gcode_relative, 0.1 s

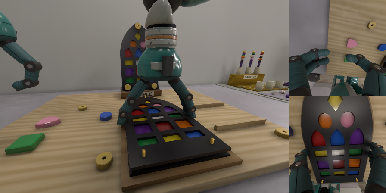R 425 -11 857, 2 0 -100, 27 -96 0, 126, tips 0 -83 141, 12 84 141, -12 84 141. L 385 293 925, -1 0 -100, 34 -94 0, 37, tips 0 27 129, 12 -26 131, -12 -27 130. Base. Camera 192 5 982, 95 5 -31, 6 -100 0

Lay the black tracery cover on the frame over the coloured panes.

T1 G91 G1 X-0.2 Y0.3 Z2.0
T1 M100 (thumb) 0.0 -1.7 -1.3
T1 M100 (index) 0.0 0.9 -1.3
T1 M100 (middle) 0.0 2.0 -1.3
T2 G91 G1 X17.2 Y-11.5 Z-12.1 A0.1 B0.1 C8.6 S30.3
T2 M100 (thumb) 0.0 -1.0 0.1
T2 M100 (index) 0.0 2.7 0.4
T2 M100 (middle) 0.0 3.1 0.0
